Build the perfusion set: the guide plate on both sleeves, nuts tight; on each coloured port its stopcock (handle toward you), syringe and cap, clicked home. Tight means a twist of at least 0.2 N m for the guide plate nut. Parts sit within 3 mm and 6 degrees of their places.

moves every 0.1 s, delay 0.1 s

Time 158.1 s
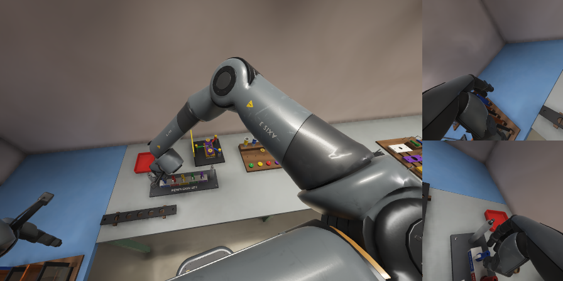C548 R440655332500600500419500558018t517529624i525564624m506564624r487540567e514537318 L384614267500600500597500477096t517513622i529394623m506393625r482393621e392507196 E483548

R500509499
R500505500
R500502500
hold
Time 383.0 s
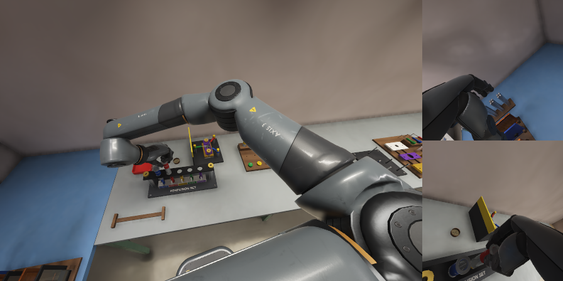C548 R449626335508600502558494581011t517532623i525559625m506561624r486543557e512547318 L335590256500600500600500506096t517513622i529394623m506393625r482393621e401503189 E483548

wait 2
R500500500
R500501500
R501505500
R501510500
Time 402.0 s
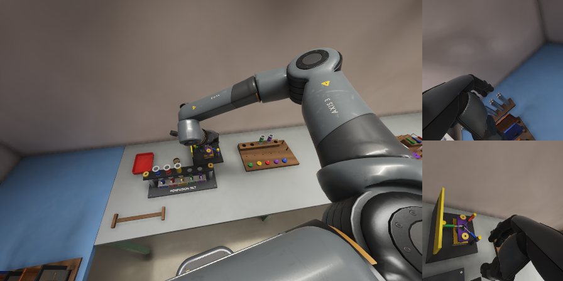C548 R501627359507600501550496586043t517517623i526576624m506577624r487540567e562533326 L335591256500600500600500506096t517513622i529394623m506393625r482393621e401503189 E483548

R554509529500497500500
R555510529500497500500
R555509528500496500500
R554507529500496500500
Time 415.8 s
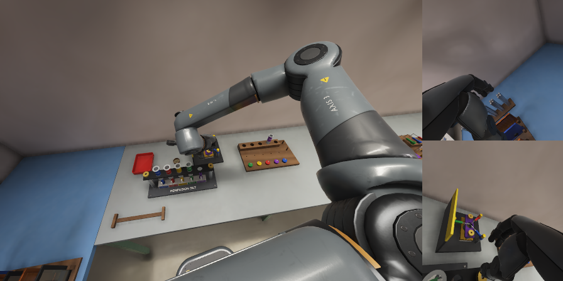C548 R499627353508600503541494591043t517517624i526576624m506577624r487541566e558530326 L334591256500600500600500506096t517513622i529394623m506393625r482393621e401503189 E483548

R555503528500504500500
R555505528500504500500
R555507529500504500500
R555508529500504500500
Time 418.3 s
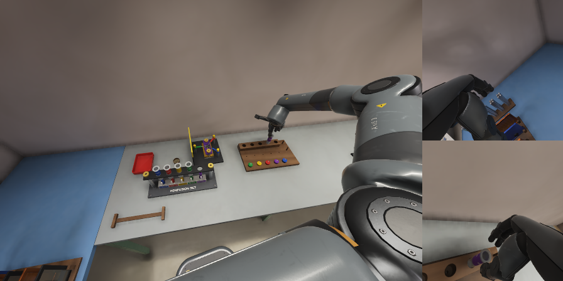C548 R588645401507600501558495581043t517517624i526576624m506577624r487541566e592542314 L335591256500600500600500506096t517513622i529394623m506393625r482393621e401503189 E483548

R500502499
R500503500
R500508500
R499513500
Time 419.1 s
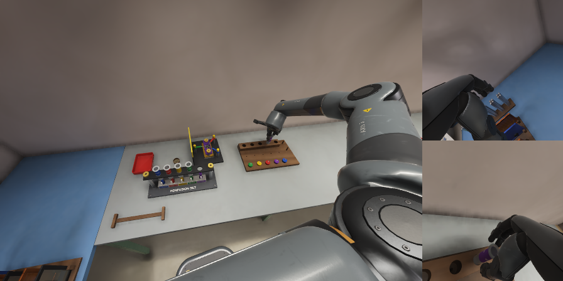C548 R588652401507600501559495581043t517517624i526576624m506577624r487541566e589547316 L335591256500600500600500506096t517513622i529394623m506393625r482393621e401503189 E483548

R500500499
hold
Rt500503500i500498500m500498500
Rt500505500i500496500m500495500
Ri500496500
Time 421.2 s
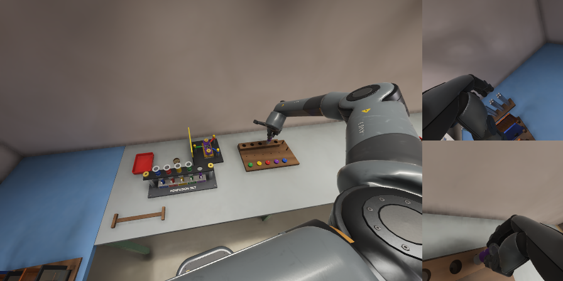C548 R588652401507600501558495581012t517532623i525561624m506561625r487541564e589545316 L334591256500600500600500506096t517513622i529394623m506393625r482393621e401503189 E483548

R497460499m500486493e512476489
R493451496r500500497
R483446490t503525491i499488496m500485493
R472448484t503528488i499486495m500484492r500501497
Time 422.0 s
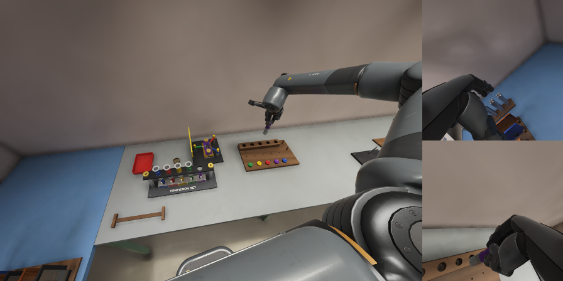C548 R568616390507600502558495581012t517533623i525561624m506561625r487542557e597526306 L334590256500600500600500506096t517513622i529394623m506393625r482393621e401503189 E483548

R443493467
R442498467
R442500467
R442500467t503530487i499485494m500483491
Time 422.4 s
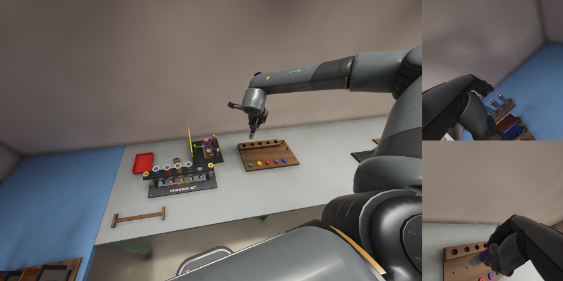C548 R544613375507600501558495581012t517533623i525561624m506561625r486543557e589523311 L335591256500600500600500506096t517513622i529394623m506393625r482393621e401503189 E483548

R443500467t502524491i499488496m500485493
R443500467t503528488i499487495m500484492e460497520
R443500468t504531486i499485494m500482491
R443500468500499499500t504533485i499484494
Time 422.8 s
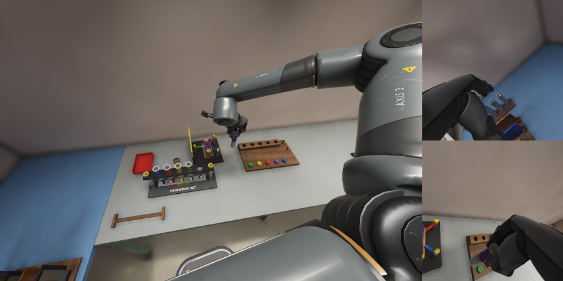C548 R519613361507600501559495581012t517532623i525561624m506561625r486543557e573522320 L334591256500600500600500506096t517513622i529394623m506393625r482393621e401503189 E483548

R444503468
R445505469500500500500
R452508472
R460510477
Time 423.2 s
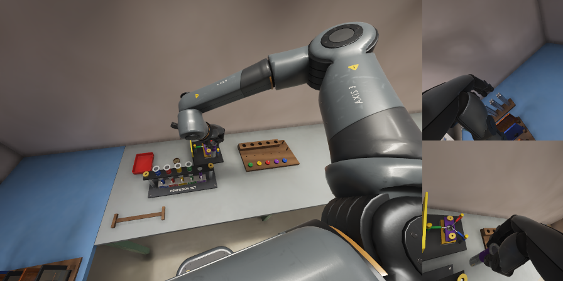C548 R495615347508600501558495581012t517533623i525561624m506561625r486543557e552526325 L335591256500600500600500506096t517513622i529394623m506393625r482393621e401503189 E483548

R472512484
R483512490
R493508495t504530487i499485494m500483491
Rt503523491i499489496m500486493
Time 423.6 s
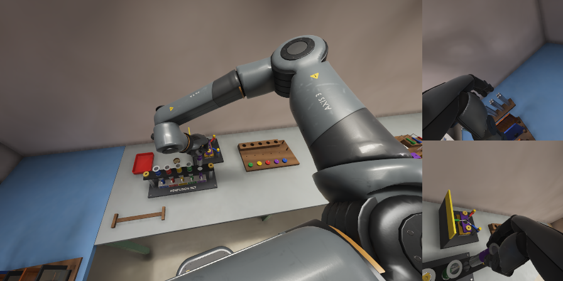C548 R484620340507600501558495581012t517533623i525561624m506561625r486543557e542530326 L335591256500600500600500506096t517513622i529394623m506393625r482393621e401503189 E483548

hold
hold
R499505500500500498500
R499510500500500496500
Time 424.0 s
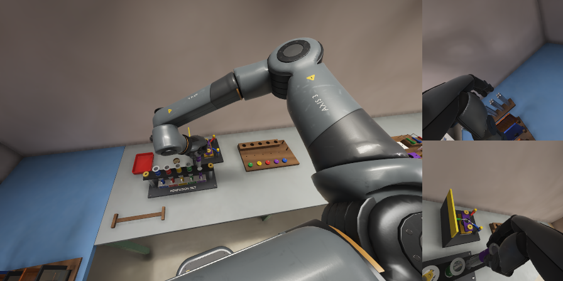C548 R484620340507600501558495581012t517532623i525561624m506561625r486543557e542530326 L334591256500600500600500506096t517513622i529394623m506393625r482393621e401503189 E483548

R499512500
R500511501
R501510501
R501508500
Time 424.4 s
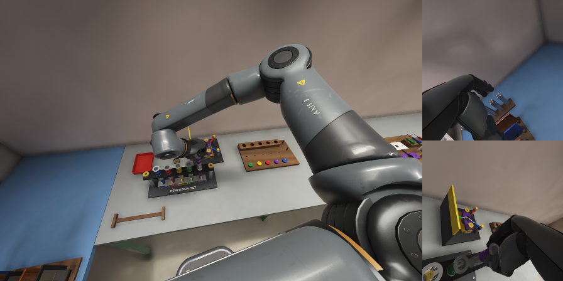C548 R484625341511599501558493581012t517532623i525561624m506561625r486543557e539533326 L335591256500600500600500506096t517513622i529394623m506393625r482393621e401503189 E483548

R501505499
hold
hold
hold
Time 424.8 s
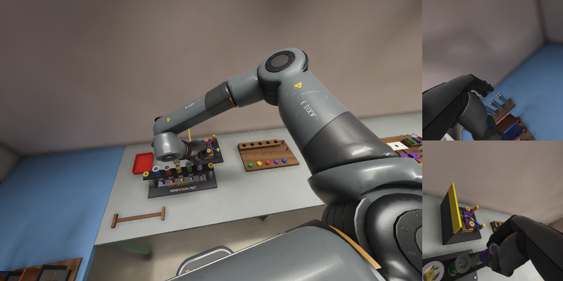C548 R484627340511599501558493581012t517532623i525561624m506561625r486543557e539534326 L335591256500600500600500506096t517513622i529394623m506393625r482393621e401503189 E483548

R500505500t502523492
R500510500
R500513500
R500513501
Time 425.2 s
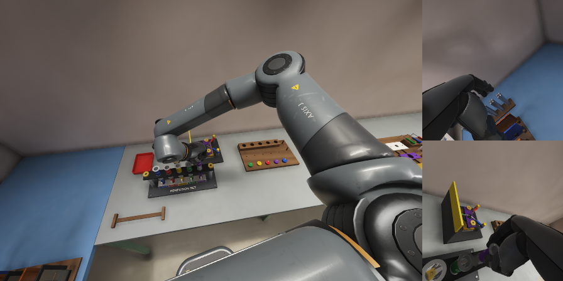C548 R484630340511599501558493581012t517532623i525561624m506561624r486543557e538535326 L334591256500600500600500506096t517513622i529394623m506393625r482393621e401503189 E483548

R500511501
R500510500
R501509499
R501507500
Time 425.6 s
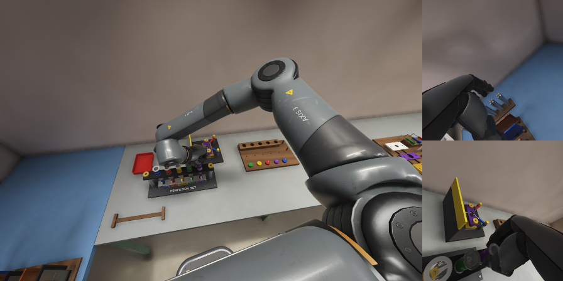C548 R484635341511599501558493581012t517532623i525561624m506560624r486543557e536539327 L335591256500600500600500506096t517513622i529394623m506393625r482393621e401503189 E483548

hold
R501503500t502527489i499488495m500485493
Rt503530487i499486495m500484492
Rt504533485i499485494m500482491
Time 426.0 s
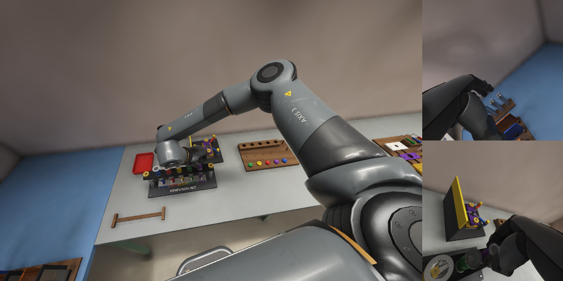C548 R484635341510599501558493581012t517532623i525560624m506560624r486543557e536540327 L335591256500600500600500506096t517513622i529394623m506393625r482393621e401503189 E483548

hold
R500498500
R501494500
R502495501500500503500t503530487i499486495m500483492
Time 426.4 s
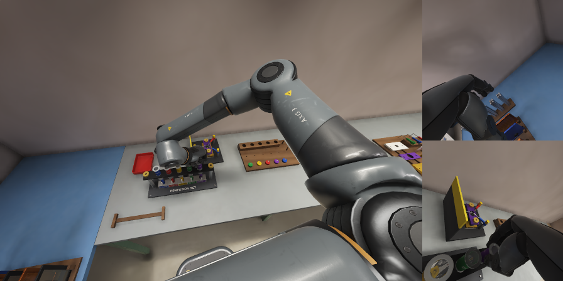C548 R484635341511599501558493581011t517532623i525561624m506561624r486543557e536539327 L335591256500600500600500506096t517513622i529394623m506393625r482393621e401503189 E483548

R502500501499500505500t502523492i499490497m500486494
R502505500
R501506500i499489496
R500505500t503525491i499488496m500485493
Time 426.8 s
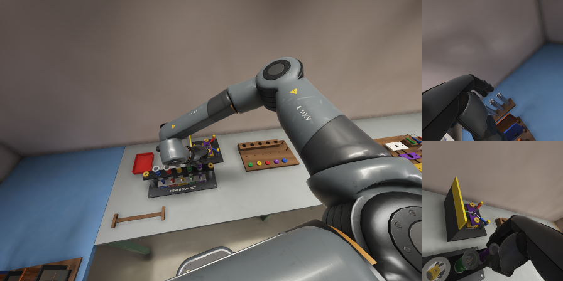C548 R484635341506600500558497581012t517532623i525561624m506561625r486543557e539539327 L334591256500600500600500506096t517513622i529394623m506393625r482393621e401503189 E483548

Rt503528488i499487495m500484492
Rt504531486i499485494m500482491
Rt504533485
Ri499485494
R501500501
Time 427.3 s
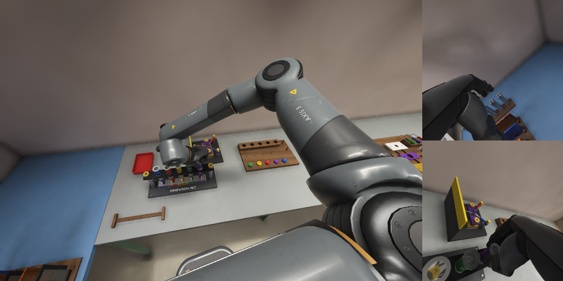C548 R484635341506600500558496581011t516532623i525560624m506561625r486543557e539539327 L334591256500600500600500506096t517513622i529394623m506393625r482393621e401503189 E483548

R501496501
R500497501500500498500
R499500500499500497500t504526489i499488495m500484492
R499504500499500497500t503523491i499490496m500486493
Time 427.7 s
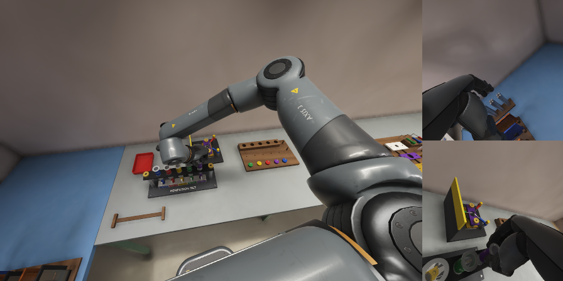C548 R484634341508600500558496581012t516532623i525560624m506561625r486543557e538538327 L335591256500600500600500506096t517513622i529394623m506393625r482393621e401503189 E483548

R500506500
R500505500t503523492
Rt503525491i499489496m500485493
Rt504528488i499487495m500484492
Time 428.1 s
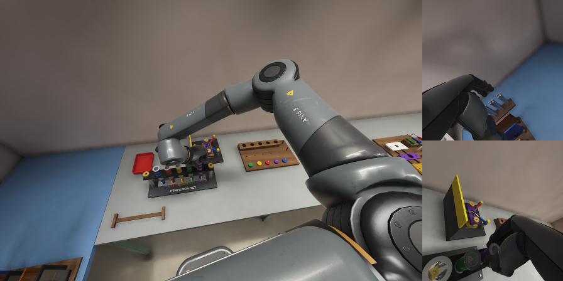C548 R484635341510600499558495581012t517532623i525560624m506561624r486543557e537540327 L335591256500600500600500506096t517513622i529394623m506393625r482393621e401503189 E483548

Rt504532486i499486494m500483491
R501503500t505533485i499485494m500482491
R501506500
R501509500
R502511500
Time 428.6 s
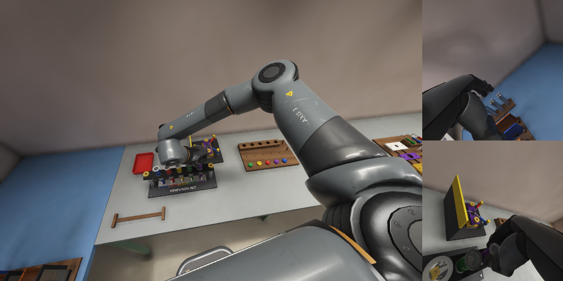C548 R484636341510600499558495581011t517532623i525560623m506560624r486543557e537540327 L335591256500600501600500506096t517513622i529394623m506393625r482393621e401503189 E483548

R502513500
R502516500
R502516500
R502515500
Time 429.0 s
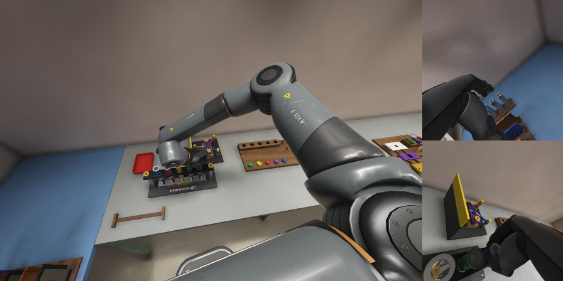C548 R484638342510600500558495581011t517532623i525560623m506560624r486543557e536541328 L334591257500600501600500506096t517513622i529394623m506393625r482393621e401503190 E483548

R502514501t504533485i499485495m500483492
R502509501
R501503501
R501499501
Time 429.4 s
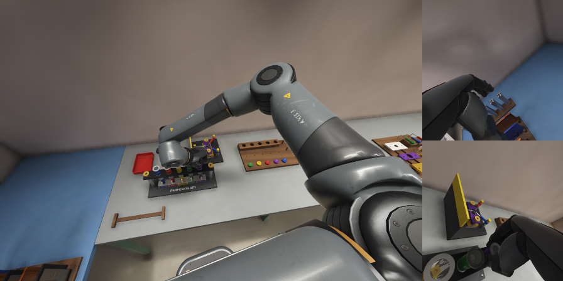C548 R484637341510600499558495581011t517532623i525560624m506561624r486543557e537541327 L335591256500600501600500506096t517513622i529394623m506393625r482393621e401503190 E483548

R501495500
R500495500
Rt504530487i499486495m500484492
Rt504533485i499485494m500482491
R500496500
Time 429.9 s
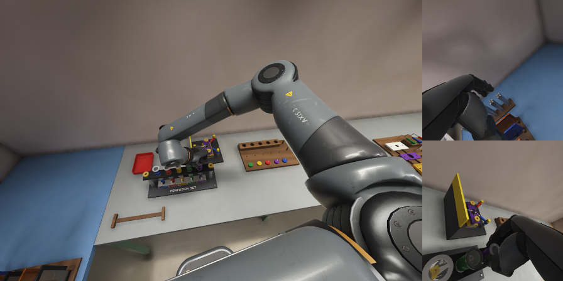C548 R484637341510600499558495581012t517532623i525561624m506561625r486543557e537540327 L335590256500600500600500506096t517513622i529394623m506393625r482393621e401503189 E483548

Rt503526490i499488496m500486494
Rt501509498i500496499m500495498
Rt500499500i500501500m500501500
Rt500499500i500501500
Rt500499499i500502499m500502499
Rt500499499i500502499m500502499
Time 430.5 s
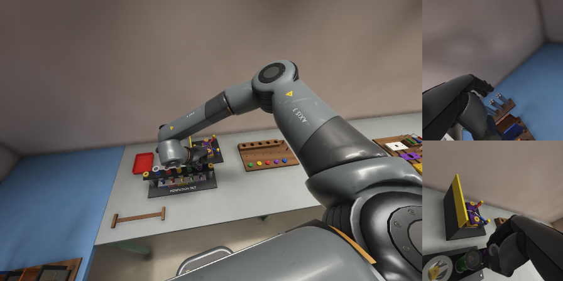C548 R484636341510600499558495581017t517529624i525563625m506563625r486543557e537540327 L335591256500600500600500506096t517513622i529394623m506393625r482393621e401503189 E483548

Rt500496499i501506500m500505499r500499502
Rt500489500i501513500m500512499r500499505
R501498500t500488501i501512501m500515500r500498506
R504490501500501500500t500492500m500508500r500498506
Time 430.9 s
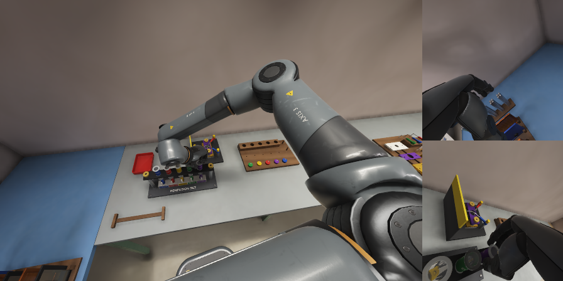C548 R484636341510600499558495581033t517522623i526572624m506572624r487542560e537539327 L335591256500600500600500506096t517513622i529394623m506393625r482393621e401503189 E483548

R511482502500503500500t500497500i500502500m500502500r500499505
R527482506500508500500m500498500
R543486510500513501500
R555490513501517501500r500500501
